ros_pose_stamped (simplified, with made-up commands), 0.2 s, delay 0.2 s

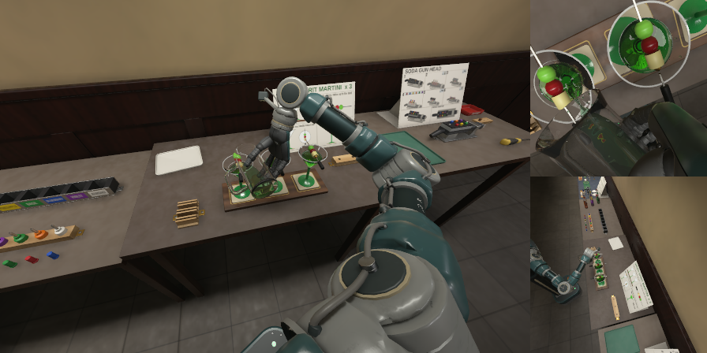R 443 -270 1047, -5 88 -47, -3 -47 -88, 67, tips 16 9 124, 21 91 125, 4 92 126, -13 92 121, -27 88 109. Base. Head -38 46. Camera 117 -55 1419, 55 -42 -72, -61 -79 0
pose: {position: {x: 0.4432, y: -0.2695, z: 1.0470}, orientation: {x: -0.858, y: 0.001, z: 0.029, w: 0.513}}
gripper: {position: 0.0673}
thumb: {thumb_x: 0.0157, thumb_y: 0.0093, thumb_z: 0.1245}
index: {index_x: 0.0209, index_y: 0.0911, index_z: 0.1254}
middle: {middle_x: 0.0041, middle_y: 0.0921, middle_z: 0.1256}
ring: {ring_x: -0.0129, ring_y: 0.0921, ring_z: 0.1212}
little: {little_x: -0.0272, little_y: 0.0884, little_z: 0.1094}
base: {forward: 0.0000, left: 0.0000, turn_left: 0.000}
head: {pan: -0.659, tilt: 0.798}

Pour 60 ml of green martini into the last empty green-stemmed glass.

pose: {position: {x: 0.4432, y: -0.2698, z: 1.0480}, orientation: {x: -0.857, y: 0.001, z: 0.029, w: 0.514}}
gripper: {position: 0.0526}
thumb: {thumb_x: 0.0176, thumb_y: 0.0473, thumb_z: 0.1164}
index: {index_x: 0.0204, index_y: 0.0682, index_z: 0.1243}
middle: {middle_x: 0.0046, middle_y: 0.0772, middle_z: 0.1244}
ring: {ring_x: -0.0126, ring_y: 0.0858, ring_z: 0.1213}
little: {little_x: -0.0272, little_y: 0.0884, little_z: 0.1096}
base: {forward: 0.0000, left: -0.0001, turn_left: 0.000}
head: {pan: -0.656, tilt: 0.799}
